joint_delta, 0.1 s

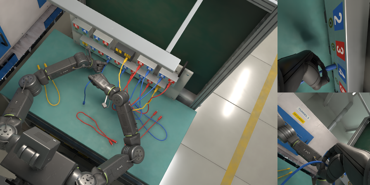R joints 59 26 -47 95 105 -43 -36, 529 62 283, 11 73 -68, 15 66 73, 0, tips 15 30 90, 16 44 92, 5 38 53, -8 36 47, -18 35 43. L joints 70 24 -66 62 -104 55 -29, 719 70 131, 58 -78 -23, 0 -28 96, 0, tips 15 -31 90, 16 -45 92, 5 -38 53, -9 -36 47, -18 -35 42. Torso joints 657. Base. Camera 16 -312 1710, 38 8 -92, 49 -86 13

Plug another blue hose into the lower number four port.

R500499500499500500500501t501507496i502492495r500499500l500500500 L500506500511499502506500t504478484i505521483m500500500r500500500l501501501 B500500500
